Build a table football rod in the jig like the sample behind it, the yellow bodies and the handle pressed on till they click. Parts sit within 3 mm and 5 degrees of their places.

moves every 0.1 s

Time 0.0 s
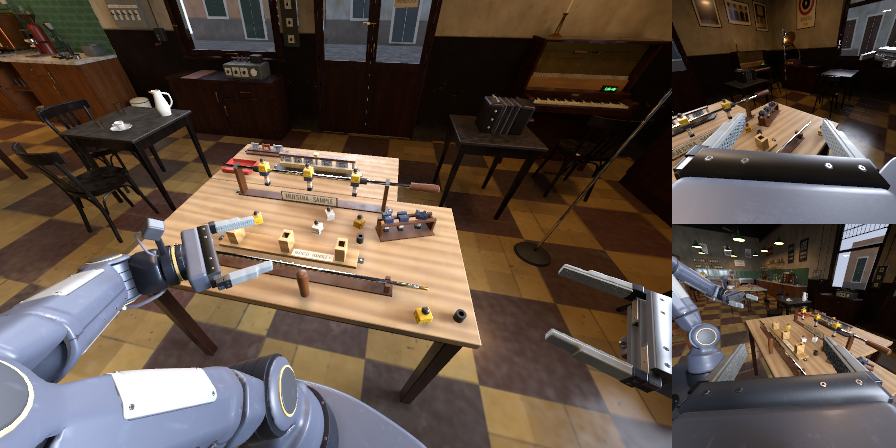C543 R580577295422510562561488579110e579535208 L463586332587512548546514413110e448536249 E530543

hold
B501503502
B502512507
B504524513
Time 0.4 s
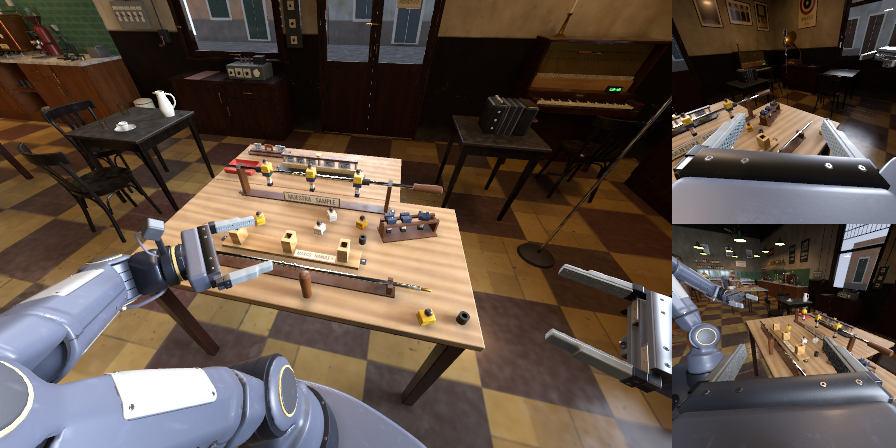C542 R579577295422509562561488579110e579535207 L463585332587513548547514413110e448536249 E530543

B505535520
B507545526
B508554530
B509562534
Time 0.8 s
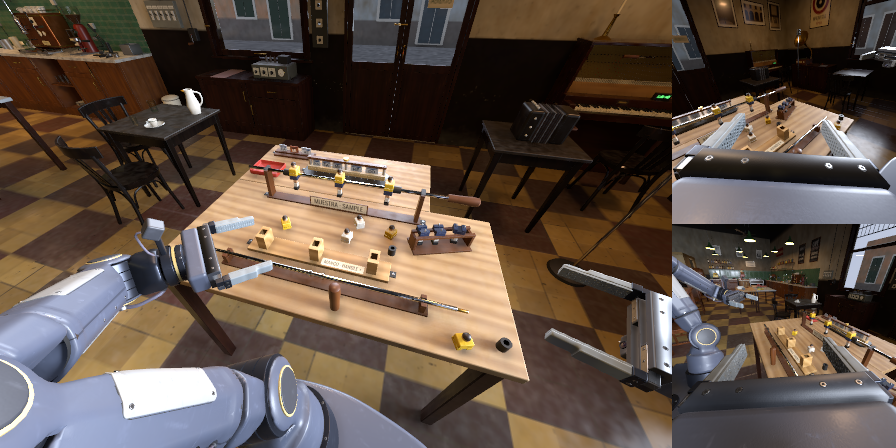C543 R579577295422510562561488579110e580535205 L463586332587512548547514413110e450536248 E530543

B509566537
B509568539
B509568539
B508563536
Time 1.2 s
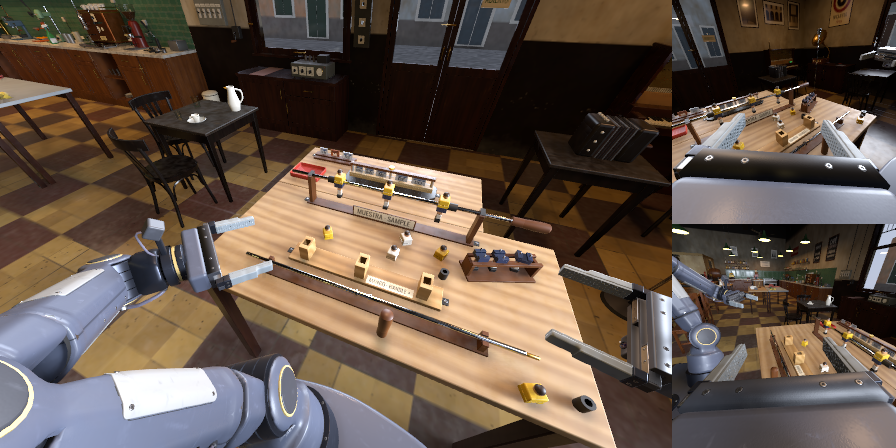C543 R580577295422510562561488579110e581535204 L463586332587512548546514413110e451536247 E530543

B508559534
B507551529
B506542524
B505532518
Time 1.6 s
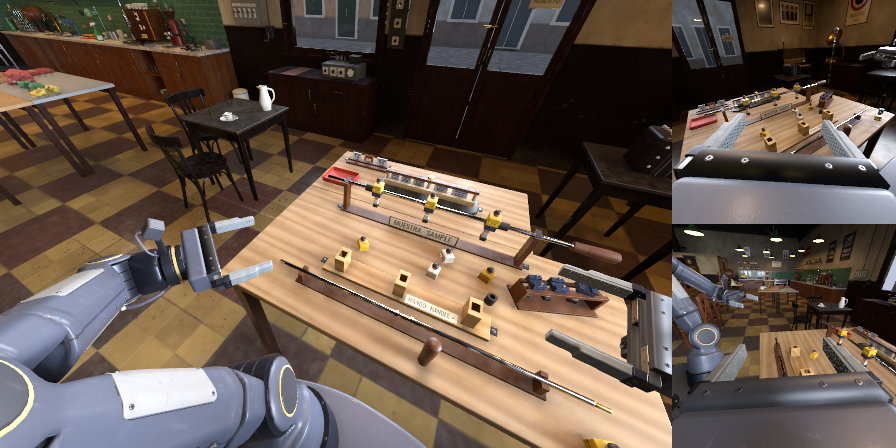C543 R580577295422510562561488579110e581535206 L464586332587512548546514413110e450536248 E530543

B504521512
hold
R502500498 L502499498
hold
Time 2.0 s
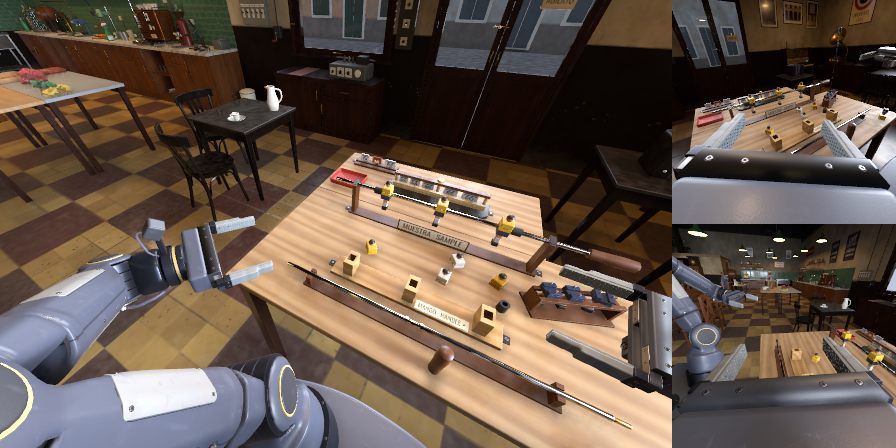C543 R580577295422510562561488579110e579535208 L464586332587512548546514413110e448536249 E530543

hold
hold
hold
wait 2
E491502
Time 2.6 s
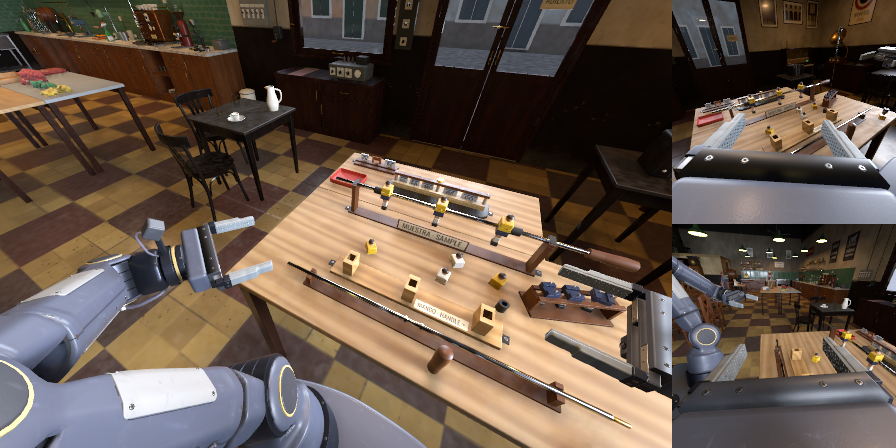C543 R579577295422510562561488579110e579535208 L463586332587512548547514413110e448536249 E530543

E467508
E435516
E408522
E400524
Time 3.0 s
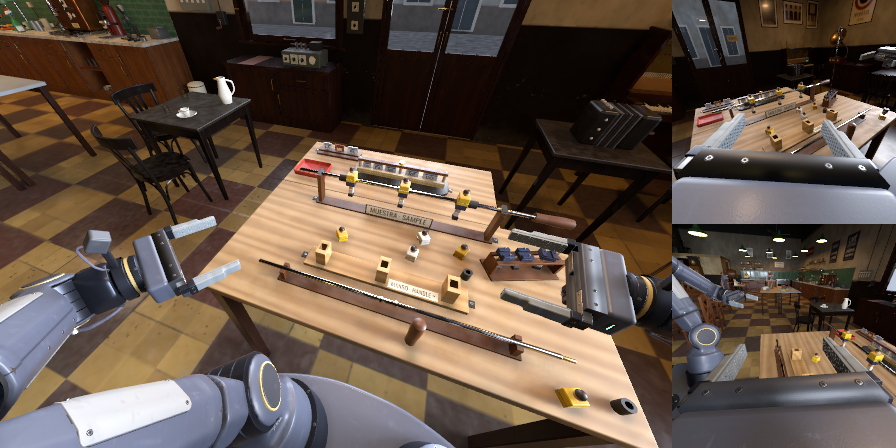C546 R564576311411510544543488590110e582534225 L443585323575512565564514424110e445535238 E518546

E413521
E444513
hold
hold
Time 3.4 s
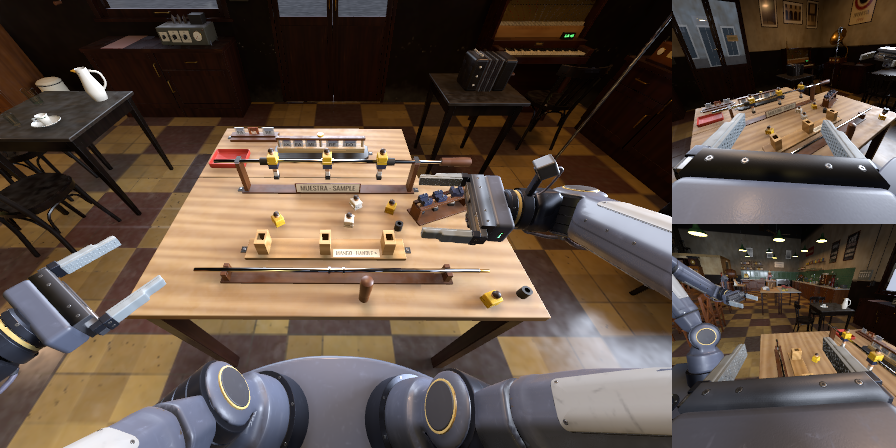C550 R537575327402510516515488598110e579532251 L418583303552512584583514446110e445534223 E501550

hold
hold
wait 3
R500500502
R499501506501502499500
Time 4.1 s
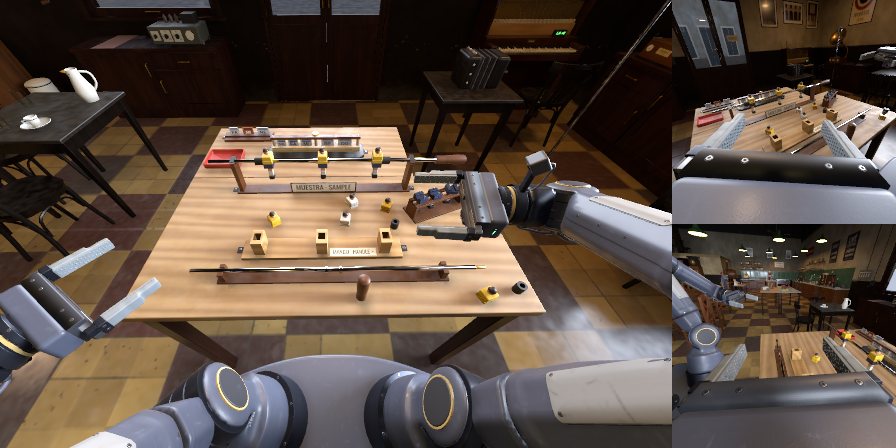C550 R536575328402510515514488598110e579532252 L417583302551512585584514447110e445534222 E500550

R498502512502504499500
R498503518503505498500
R498504525504507498500
R497505531505509497500
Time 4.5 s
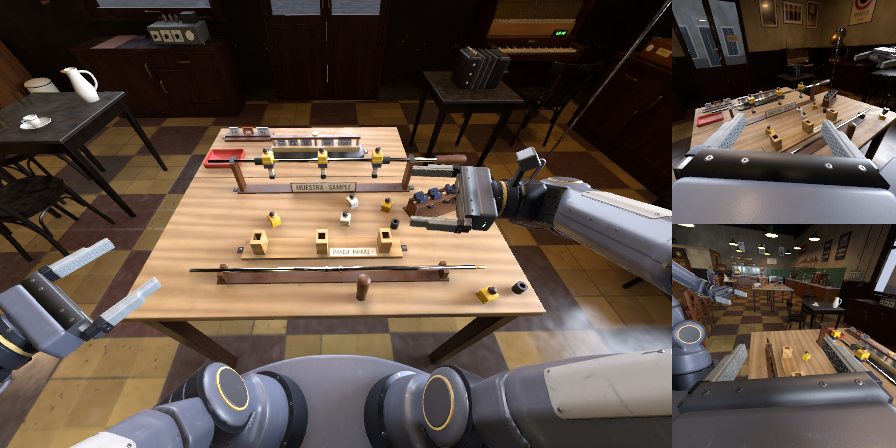C550 R535576335403511522520484597110e580533254 L417583302551512585584514447110e445534222 E500550

R498507536505510496500
R499507540506512496500
R500507544506514496500e508504515
R501507549507515496500e510506517
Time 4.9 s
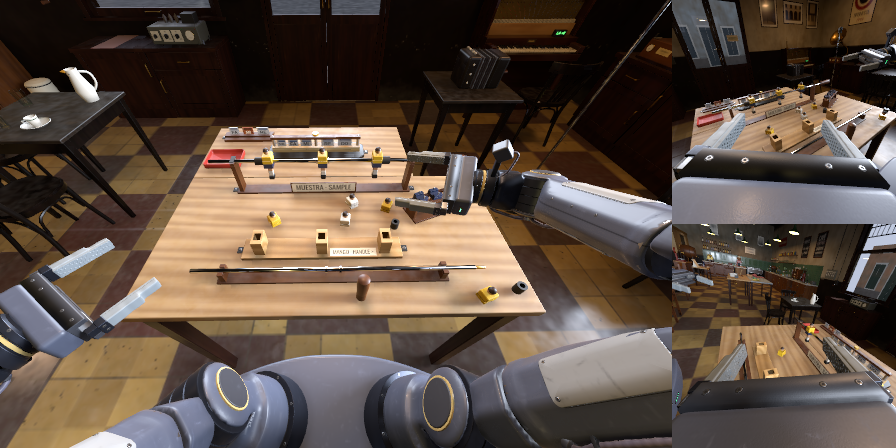C550 R534579352409514539534475590110e582534261 L417583302551512585584514447110e445534222 E500550

R505508551506516495500e510507518
R506509552505518495500e510508519
R509508553504520495500e511508519
R513509552503520495500e513510520
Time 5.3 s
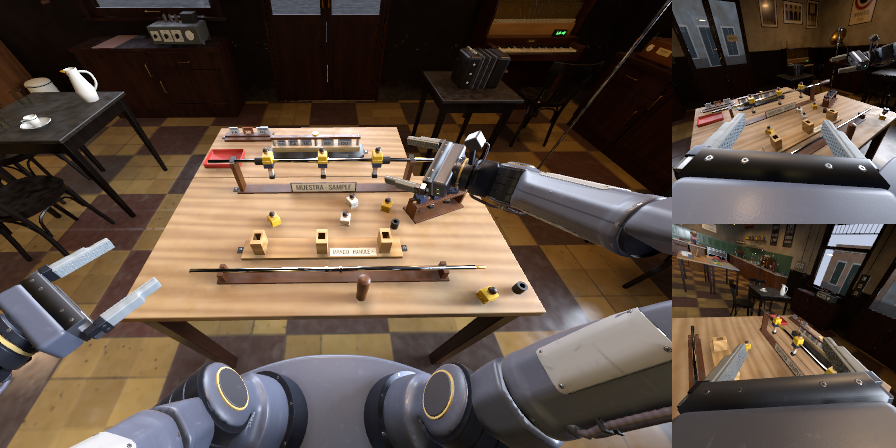C550 R537583374422516561553465577110e586537269 L417583302551512585584514447110e445534222 E500550

R517511551502521495500e514512520
R520513548500522495500e515514520
R523514542497521495500e516515518
R526515537495521496500e517517517
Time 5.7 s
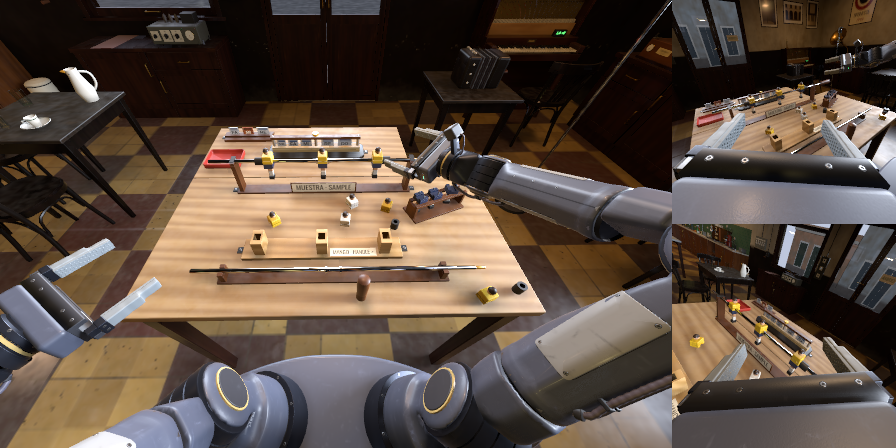C550 R544588394445522581571461559110e593543278 L417583302551512585584514447110e445534222 E500550

R528518531493521496500e517519516
R529521525490520496500e518520515
R530522518488518497500e519521514
R530523511486517498500e519522512
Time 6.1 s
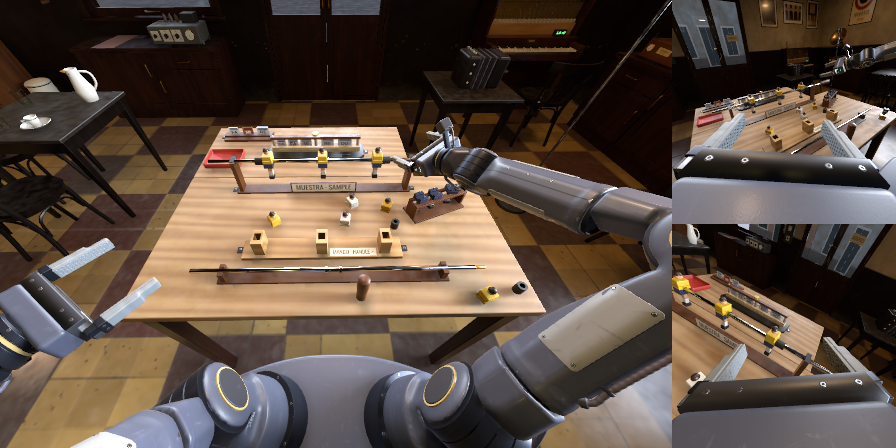C550 R556597406470535589583464542110e600551284 L417583302551512585584514447110e445534222 E500550

R528525504483515499500e518522511
R525525496482512499500e517522509
R522525490482510500500e517522507
R519523486482507501500e516522506
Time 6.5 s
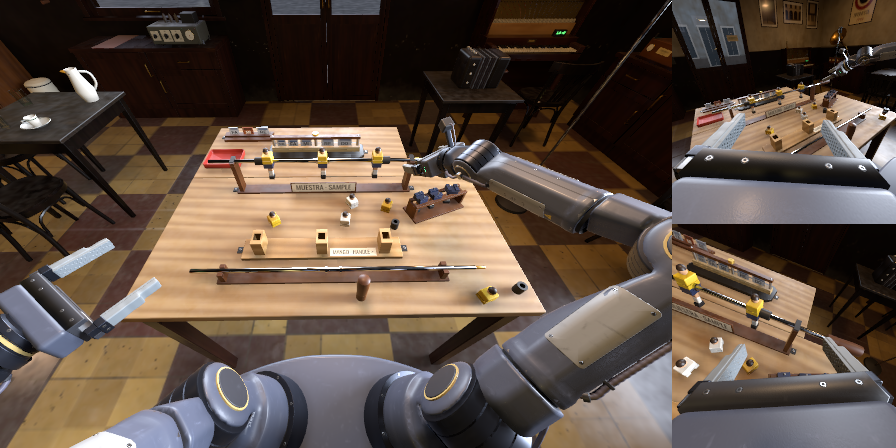C550 R567607405486557581590472534110e608561288 L417583302551512585584514447110e445534222 E500550

R516521483482505501500e515522505
R513519480482503502500e513521504
R511516478483502502500e512520503
R509513477484501503500e511518502
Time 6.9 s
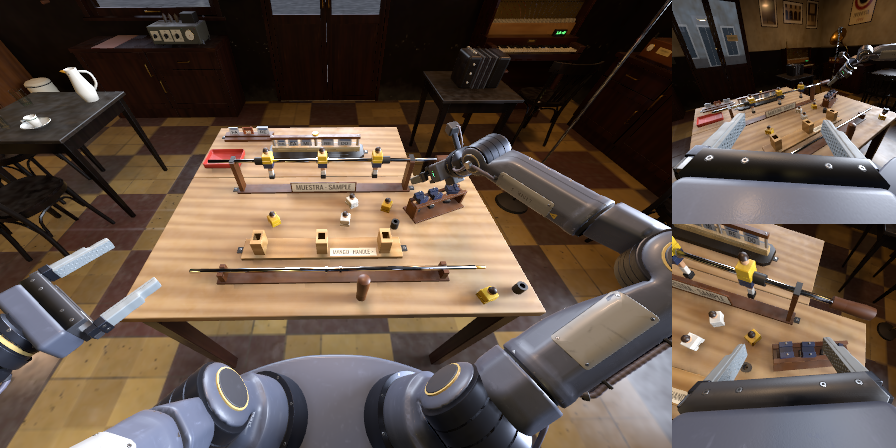C550 R573616398488576564592484535110e614570289 L417583302551512585584514447110e445534222 E500550

R507510478486500503500e510516501
R505508479488499503500e509515500
R504505481489498503500e507513500
R503503484491498503500e505510500
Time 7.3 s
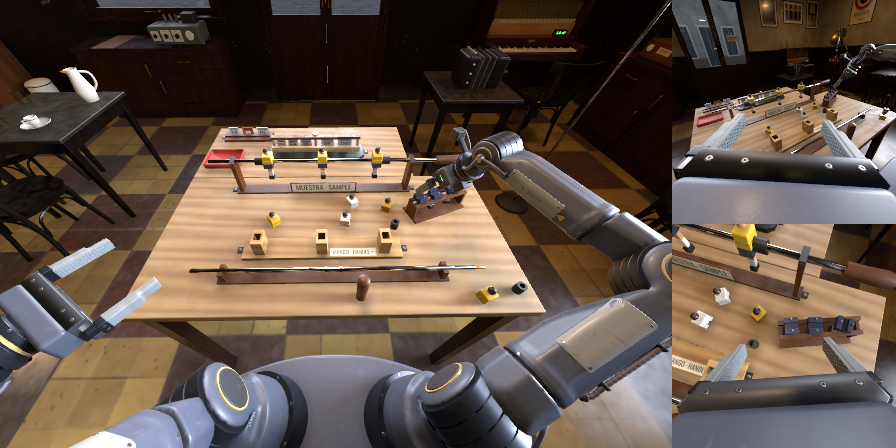C550 R575619389484585550592495538110e617576289 L417583302551512585584514447110e444534222 E500550

R502502487494498502500e504508500
R501501491496499501500e503505500
R501500494
R500499498499500500500
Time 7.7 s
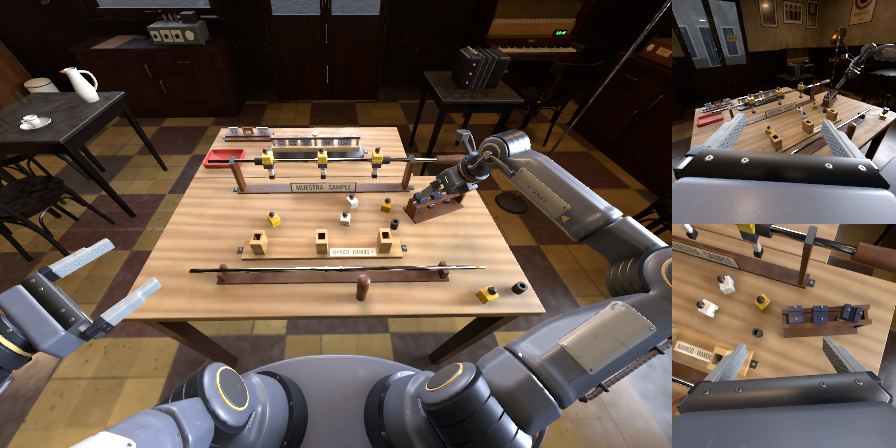C550 R576620385481588543592500540110e619578289 L417583302551512585584514447110e444533222 E500550

hold
hold
R500500499
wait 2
R499499498
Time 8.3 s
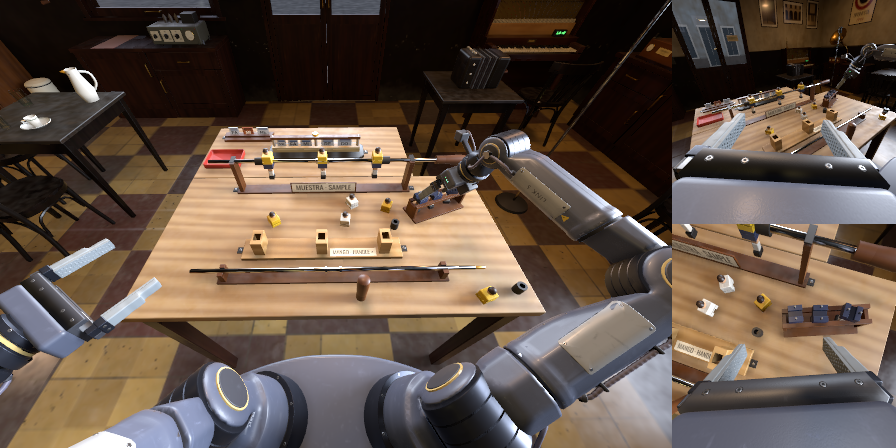C550 R576621385481588543592500540110e619578289 L417583302551512585584514447110e444533222 E500550

hold
hold
R500500502500500500471
R500507515
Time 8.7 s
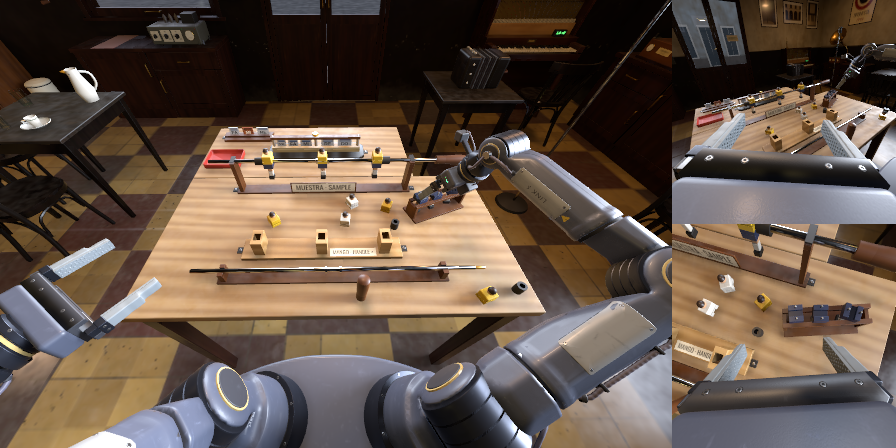C550 R576621386481588543592500540110e619578290 L417583302551512585584514447110e444533222 E500550

R500516530500500500460
R499522538500499500460
R499523536500499500460
R499526526500500500460
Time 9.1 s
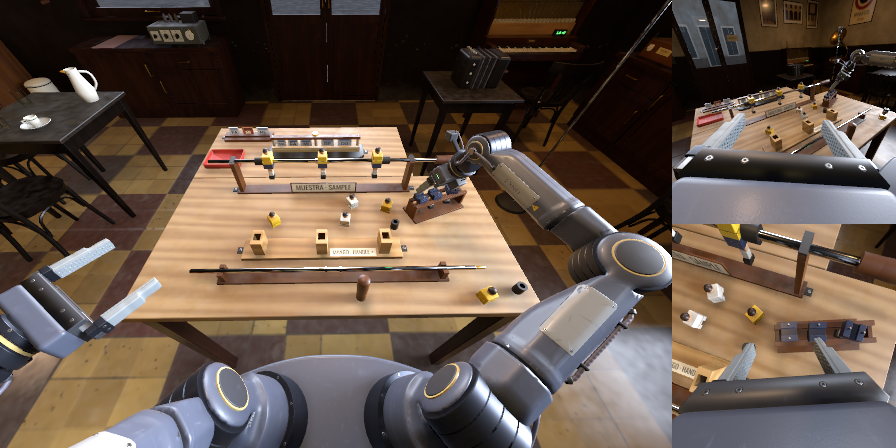C550 R576629399481589542591500541077e614586302 L417583302551512585584514447110e444533222 E500550

R498528516501500500473
R498519508
hold
R500499499
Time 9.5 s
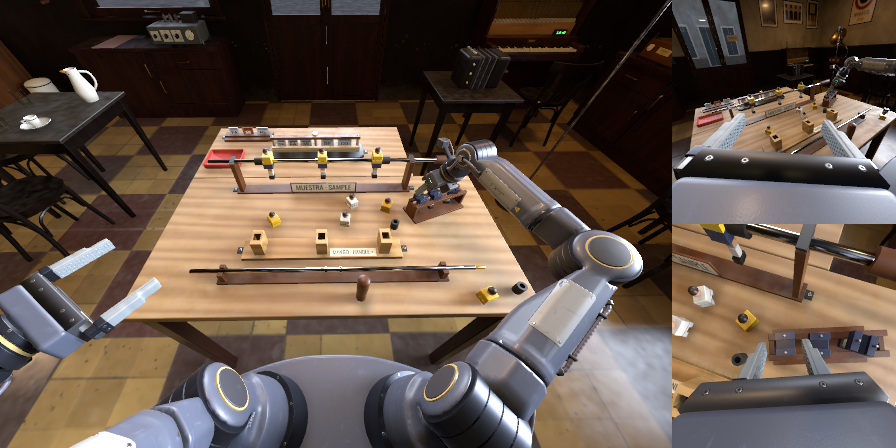C550 R575637404481588543591500541050e613590305 L417583302551512585584514447110e444533222 E500550

hold
hold
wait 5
R500498499
hold
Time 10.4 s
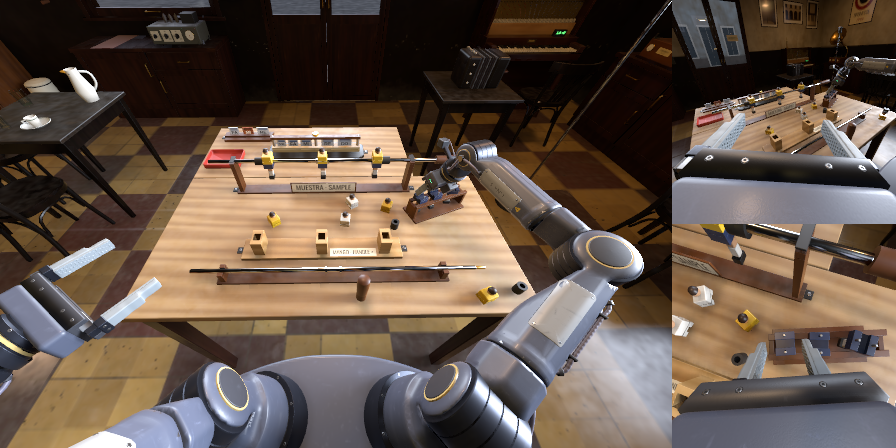C550 R575637404481588543591500541050e613590305 L417583302551512585584514447110e444533222 E500550

hold
R499499499
hold
R499505500
R499516502500501500500
R499523504500501500496
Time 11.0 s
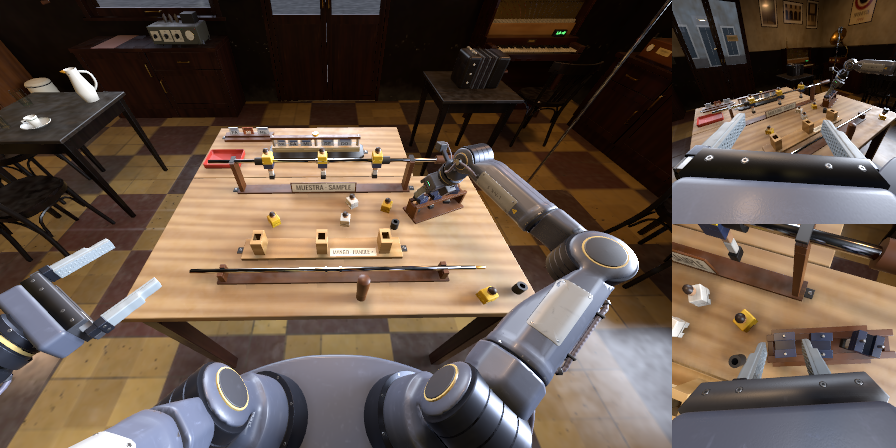C550 R575641405481588543591500541050e613592306 L417583302551512585584514447110e444533222 E500550

R499523504
R499516502
R499507500
hold
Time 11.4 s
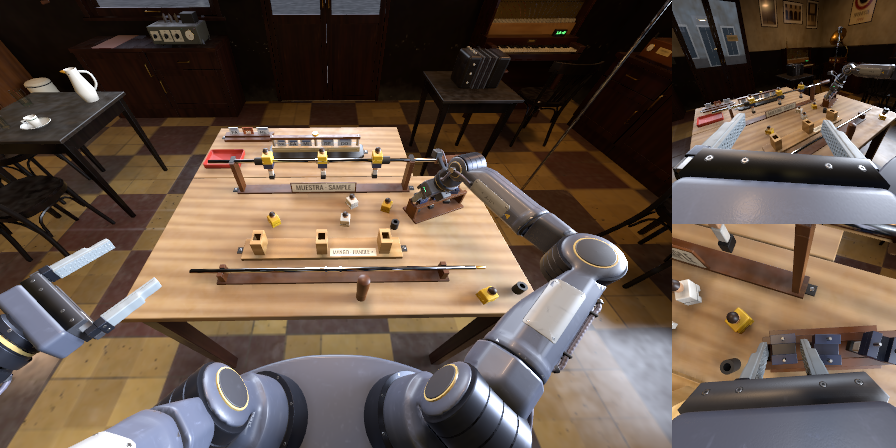C550 R575647406481588543591500540046e613595307 L417583302551512585584514447110e444533222 E500550

hold
R500499499500500500477
hold
hold
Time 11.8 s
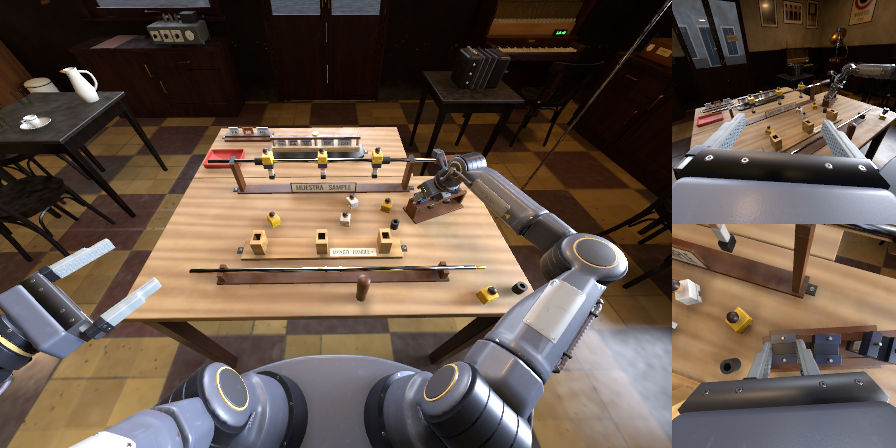C550 R575647406481588543591500540033e613595307 L417583302551512585584514447110e444533222 E500550

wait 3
R500494500
R500489499
R500487498500501500500e500498499
R500488497500502500500
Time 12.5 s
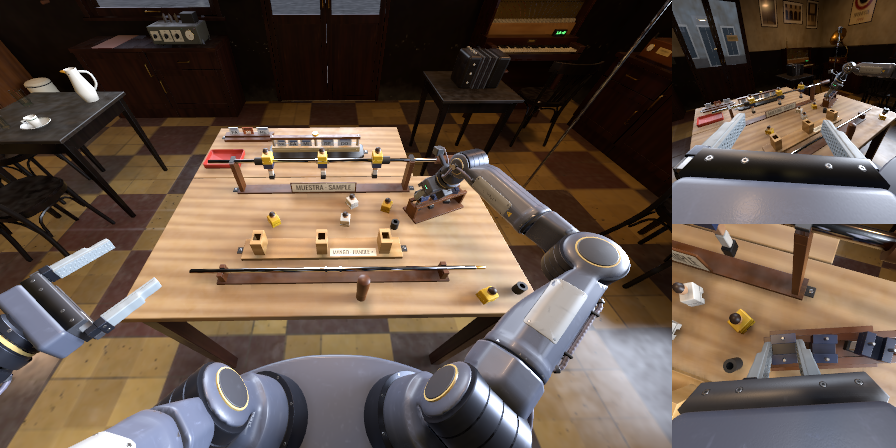C550 R575644406481588543592500540033e613594307 L417583302551512585584514447110e444534222 E500550

R501489496500502500500
R501490496500502500500
R500492498
R500494499
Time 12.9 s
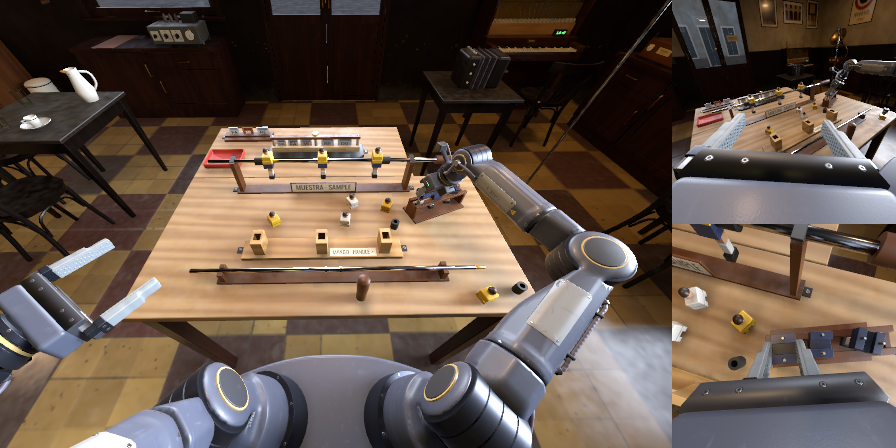C550 R575640405482588543593500537033e613592306 L417583302551512585584514447110e445534222 E500550

R500492499
R500489499
R499488499
R499490499
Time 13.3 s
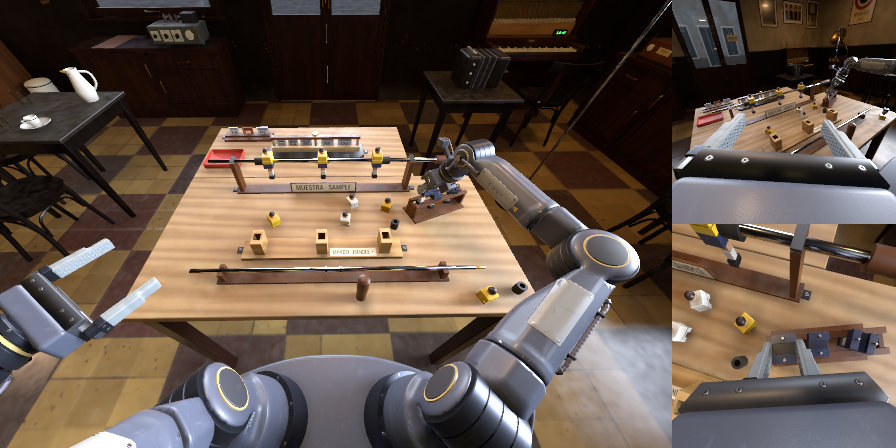C550 R575637405482588543593500537033e612590306 L417583302551512585584514447110e445534222 E500550

R500494499
hold
hold
R499499499
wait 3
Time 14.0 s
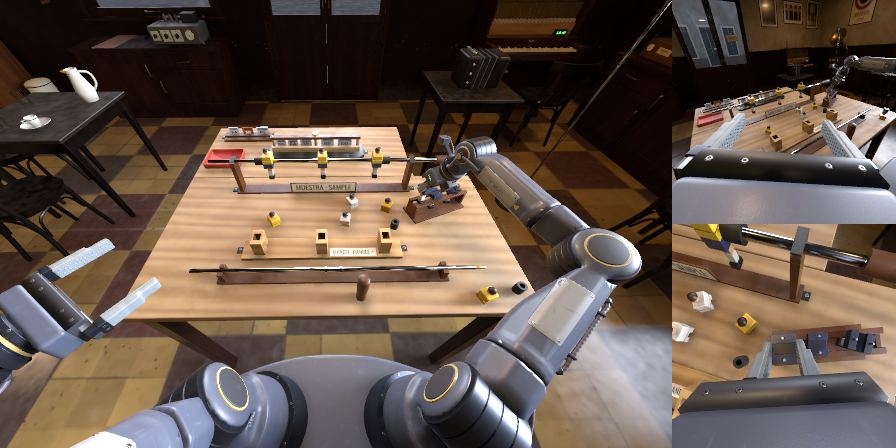C550 R575635405482588543593500537033e612590306 L417583302551512585584514447110e445534222 E500550

R500487499
R498475499
R488470495501501500500
R476474492501502500500
